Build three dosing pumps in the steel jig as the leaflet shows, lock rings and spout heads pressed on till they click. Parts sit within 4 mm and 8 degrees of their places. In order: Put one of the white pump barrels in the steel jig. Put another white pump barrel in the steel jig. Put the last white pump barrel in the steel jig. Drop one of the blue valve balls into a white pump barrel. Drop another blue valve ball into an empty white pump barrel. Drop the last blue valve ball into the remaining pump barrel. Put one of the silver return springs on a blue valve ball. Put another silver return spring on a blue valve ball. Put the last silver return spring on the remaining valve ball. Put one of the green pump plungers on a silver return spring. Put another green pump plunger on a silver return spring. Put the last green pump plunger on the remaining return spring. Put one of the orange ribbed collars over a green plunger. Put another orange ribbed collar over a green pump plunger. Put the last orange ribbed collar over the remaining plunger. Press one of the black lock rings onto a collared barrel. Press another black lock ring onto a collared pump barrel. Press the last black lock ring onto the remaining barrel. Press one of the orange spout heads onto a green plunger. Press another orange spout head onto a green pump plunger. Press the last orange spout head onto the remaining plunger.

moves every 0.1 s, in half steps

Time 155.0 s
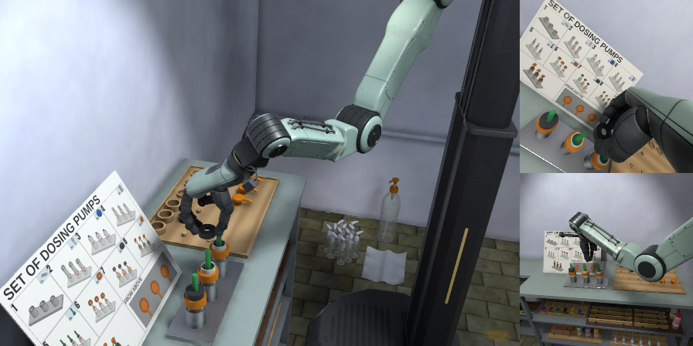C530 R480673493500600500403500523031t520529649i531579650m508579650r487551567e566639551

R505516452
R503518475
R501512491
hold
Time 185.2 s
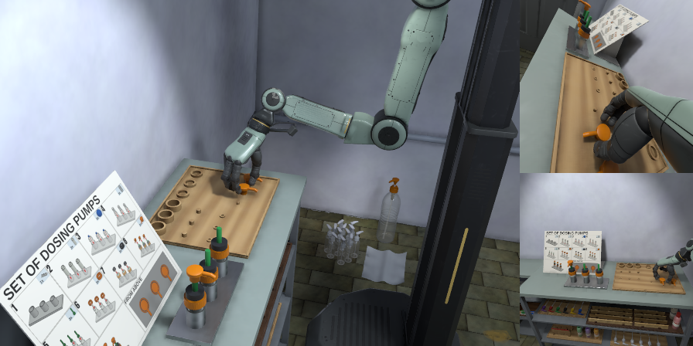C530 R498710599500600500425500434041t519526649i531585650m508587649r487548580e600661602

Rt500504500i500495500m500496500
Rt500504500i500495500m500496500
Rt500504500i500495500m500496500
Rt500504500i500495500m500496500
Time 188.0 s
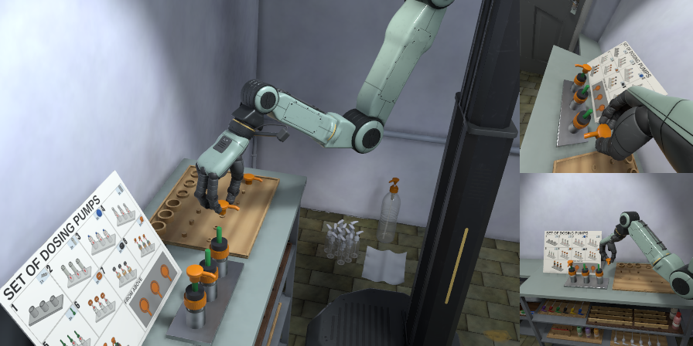C530 R487675521500600501425500434026t519533649i531577650m508579650r486552568e575654581

R485476394
R485478394
R485482396
R487492407
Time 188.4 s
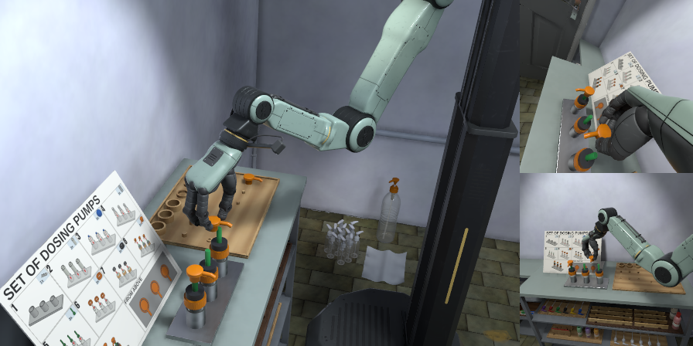C530 R483670495500600501425501434026t519532649i531577650m508579650r486552568e566647567

R488502423497498500500
R493512448
R494518474
R499514492
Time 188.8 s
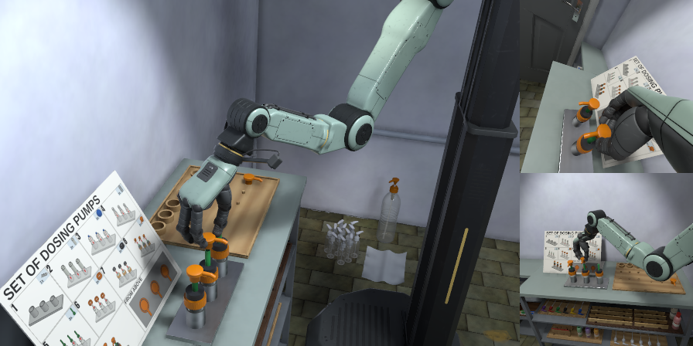C530 R481673485500600500426501433026t519533649i531577650m508579650r486552568e563642561

hold
hold
R499500502
hold
hold
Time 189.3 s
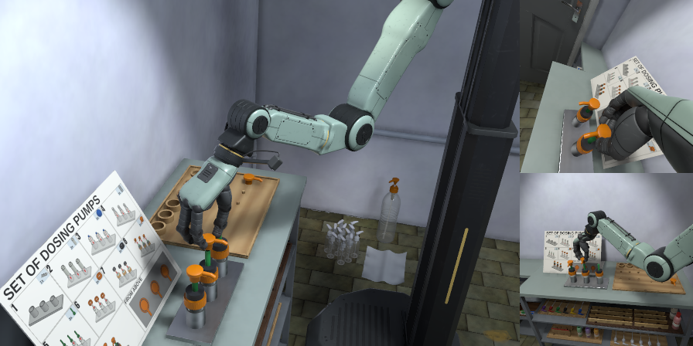C530 R481673485500600500426500433026t519532649i531577650m508579650r486552568e564642561

hold
R499500502
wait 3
R502502501503508502500
R503504500505514503500
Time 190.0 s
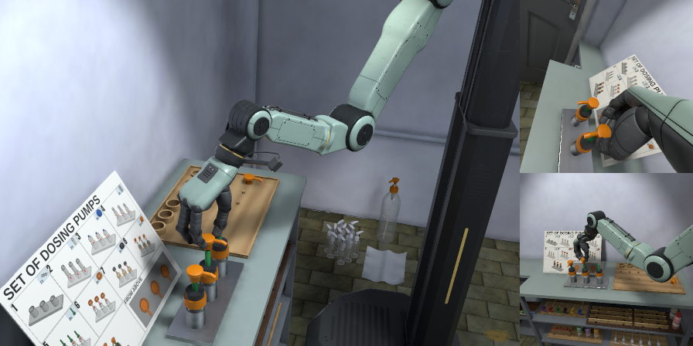C530 R481674485499600501423500436026t519532649i531577650m508579650r486552568e564643561

R503506500503510502500
R501508498
R500510500
R499510502
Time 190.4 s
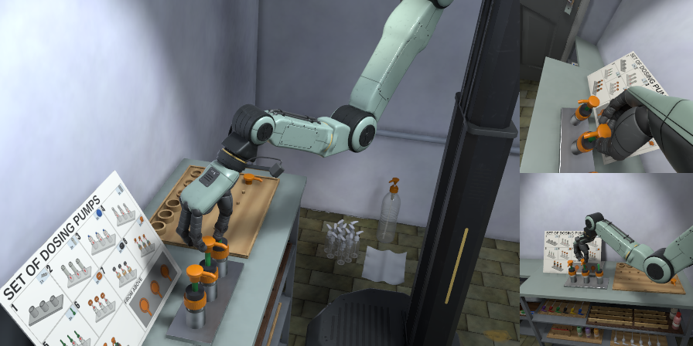C530 R481675485498600502421500438026t519532649i531577650m508579650r486552568e565643560

R500510503
R502508501t503516496i498492498m500493497
R500508500
hold
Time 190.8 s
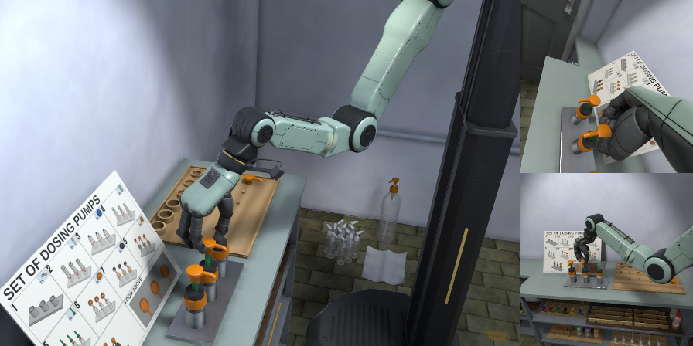C530 R481676485498600502421500438026t520532649i531577650m508578649r486552568e565643560

hold
hold
R500508500t502520494i499490497m500492497
R500514500t503531489i498484495m500487495r500499501
R502518501t504536487i497482494m500485494
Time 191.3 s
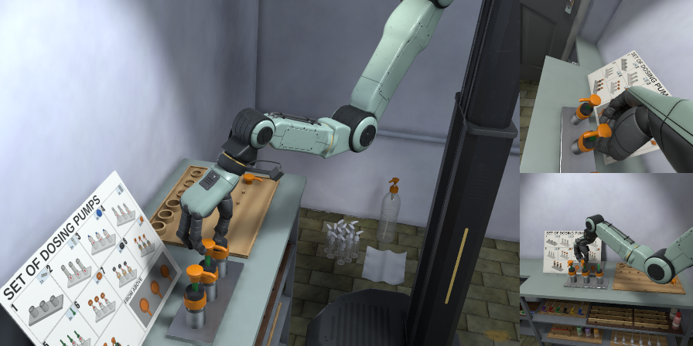C530 R481677485498600502421500438025t520533648i531577650m508578649r486552568e565643560

R502520501t504536487i497481494m499484494r501500500
R500526503m499484493
R500528503
R500528503
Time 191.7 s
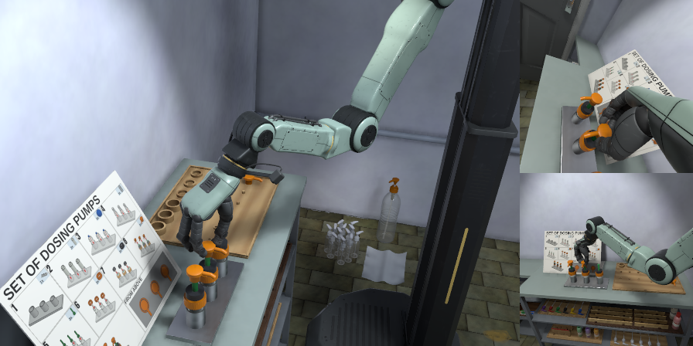C530 R481679485498600502421499438025t519533648i531576650m508578649r487552568e566644561

hold
hold
R502514501t503528491i498486496m500488496
R502510501t501510498i499495499m500496499
R499506502t500499500i500501500m499500500
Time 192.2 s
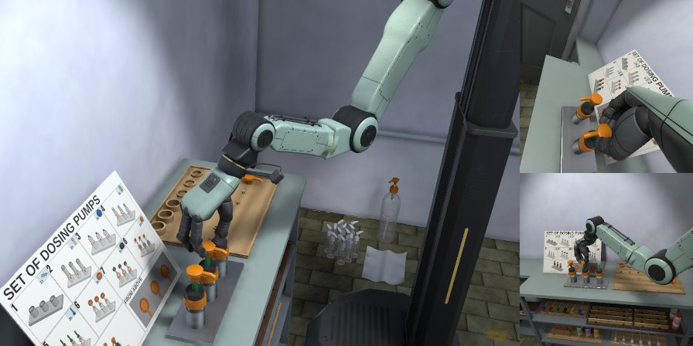C530 R481679485498600502421499438026t519533649i531577650m508578649r487552568e566644561

R500502503m500500499
R502502501501500498500i500501500m500501500
Rt500500499i500501500
R500500500t500498500i500503500m500503500
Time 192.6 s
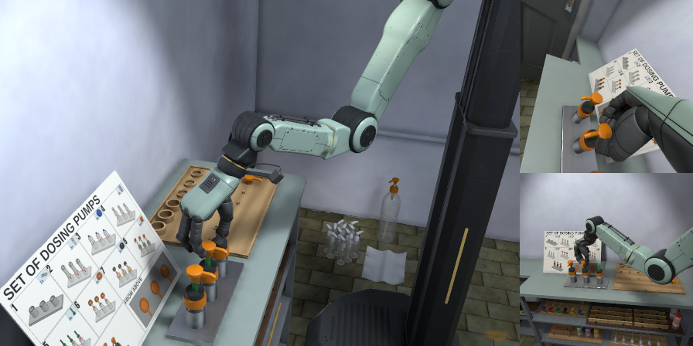C530 R482679485499600502421500438030t519531648i531579650m508580649r487552568e566644561

R500496500t500494500i499508500m500508500r500499503
R500478500t500491500i499511500m500512501r500498507
R500460503t500490500i500511500m500512501r500497508
R501456516m500507501r500498507
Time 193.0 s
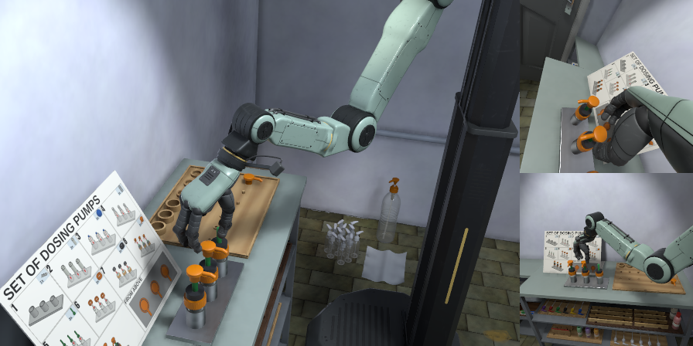C530 R482675485499600502421500438050t519522648i531590650m508592650r487549574e565643560

R504466535m501502500r500499505
R510482566i500501500
R513496593m500499500
R515506606501498498500
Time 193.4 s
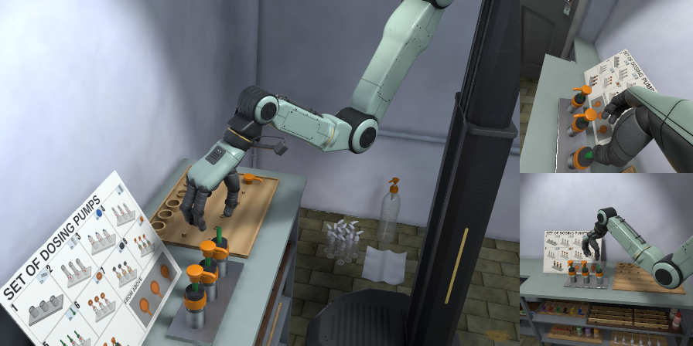C530 R484670501498600502421500438056t519519649i531593650m508594650r487548579e568647567

R517512610501496498500
R518516609
R517520608
R516522609500498497500
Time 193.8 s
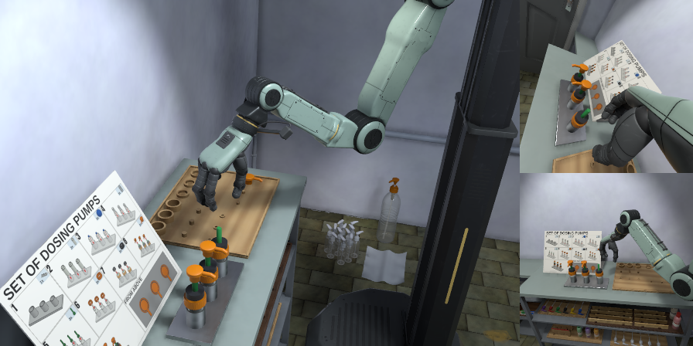C530 R488673525498600502423500437055t519519649i531593650m508593650r487548579e576654581

R516524609
R517524608
R517526608501498498500
R515526606
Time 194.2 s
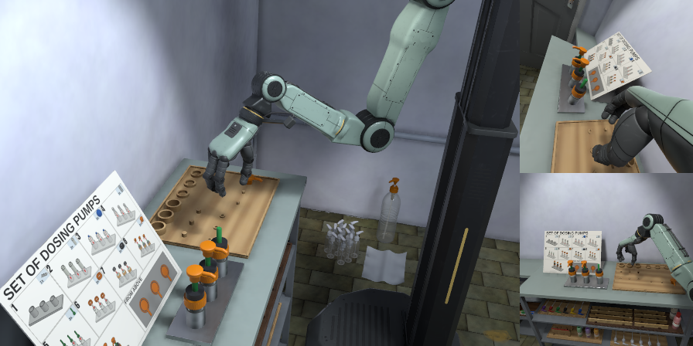C530 R491679549499600501424500435055t519519649i531593650m508593650r487548579e585659592

R515528606501498498500
R516530605
R516530605
R515530604500498500500
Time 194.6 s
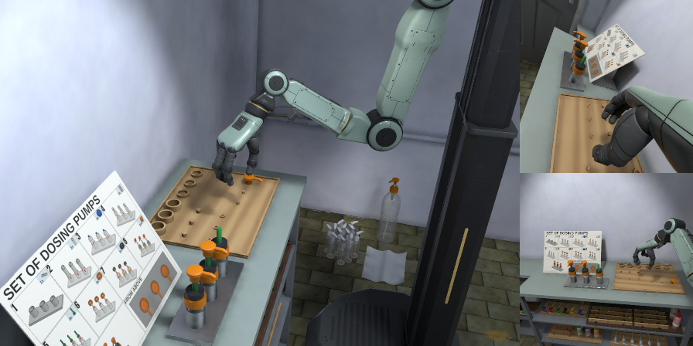C530 R495685572499600500424499435056t519519649i531593650m508593650r487548579e594661598

R515532604
R515536604501498498500
R515538604
R516542602
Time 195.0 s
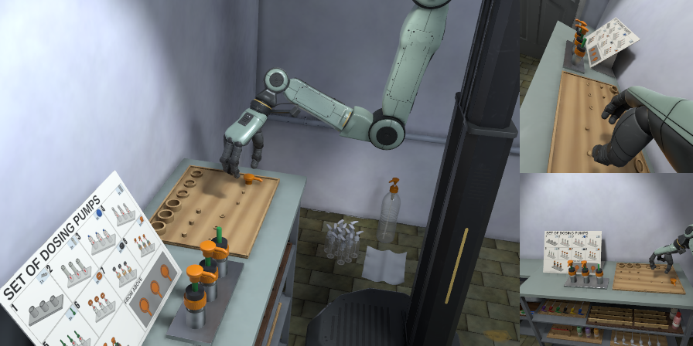C530 R498692593499600499425499433055t519519649i531593650m508593650r487548579e598661601

R515542596501498498500
R512542583
R508540567
R506536543
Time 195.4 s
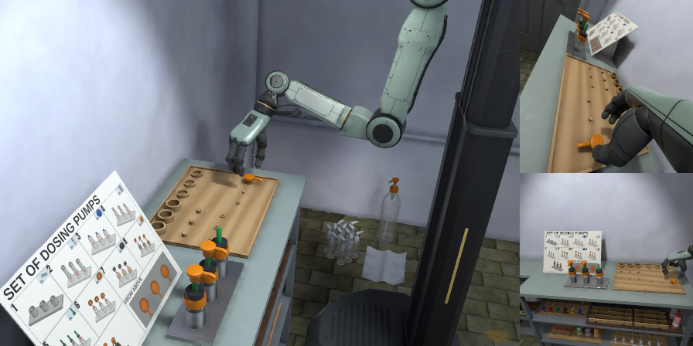C530 R501702612500600499426499433055t519519649i531593650m508593650r487548579e598661604

R502528521
R501516508
hold
hold
hold
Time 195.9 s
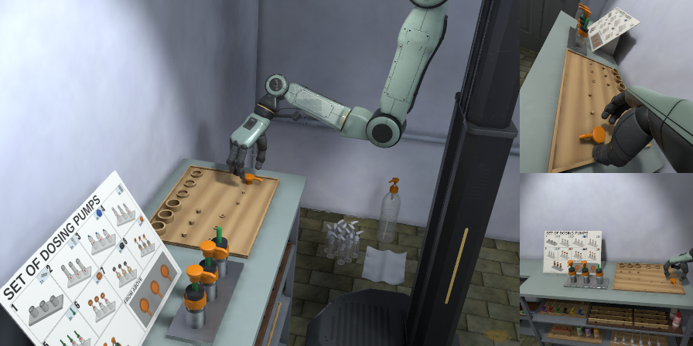C530 R501705614500600500426500433055t519519649i531593650m508593650r487548579e598661604

hold
R501510498t500502500i500498500m500498500
R501522498t500505500i500495500m500495500
R500522500i500495500m500495500
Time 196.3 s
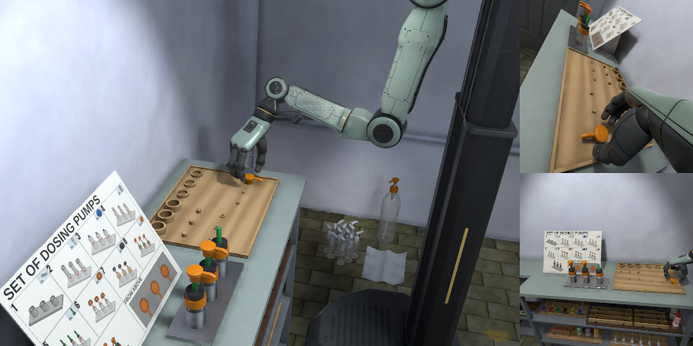C530 R502708614500600500426500433049t519522649i531589650m508590650r487548579e599661604

R500516500t500505500i500495500m500495500
R500510500t500504500i500495500m500495500
R500506500t500504500i500494500m500495500
Rt500504500i500494500m500495500
